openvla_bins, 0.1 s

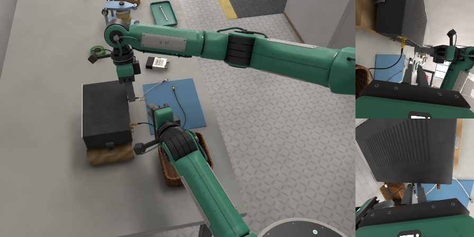R -150 -72 1026, 12 85 52, -16 -50 85, 13. L -78 -25 955, -41 -47 78, -6 -84 -54, 14. Camera 907, 0 -60 -80

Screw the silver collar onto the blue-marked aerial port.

127 128 128 131 128 128 40 128 128 128 128 128 128 33
